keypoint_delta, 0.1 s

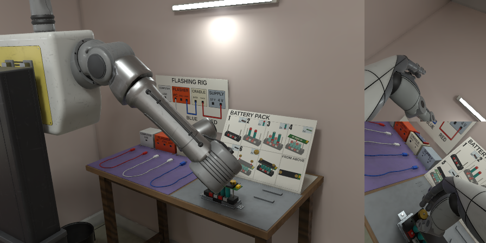R 68 560 1240, 0 100 -1, 26 1 96, 28, tips 15 29 134, 26 73 136, 7 73 136, -11 43 71. L -431 54 1621, 92 -17 36, 39 36 -84, 104, tips 9 10 133, 25 -112 135, 7 -113 135, -11 -113 131. Base. Camera 662, -2 27 96, 100 6 0

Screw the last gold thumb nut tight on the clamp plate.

R501500499501501505498501497t500501501i500498500m500498500r500500500 L500500500500500500500500500 B500500500
